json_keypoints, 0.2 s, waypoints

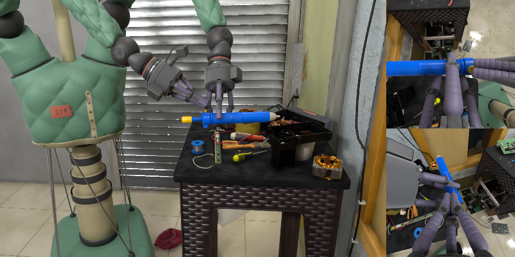R 550 325 233, 45 72 -53, 89 -32 31, 2. L 565 364 190, 62 -25 -74, 1 -95 32, 42. Camera 1351 57 495, -89 27 -37, 30 95 -3
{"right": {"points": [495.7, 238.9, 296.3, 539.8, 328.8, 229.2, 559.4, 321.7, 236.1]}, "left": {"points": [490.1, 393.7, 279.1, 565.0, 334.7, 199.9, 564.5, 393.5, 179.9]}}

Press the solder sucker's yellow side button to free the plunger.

{"right": {"points": [495.5, 240.7, 281.5, 540.0, 330.7, 214.9, 558.9, 323.8, 221.6]}, "left": {"points": [489.2, 392.2, 279.2, 563.7, 337.8, 198.4, 563.6, 386.1, 181.8]}}
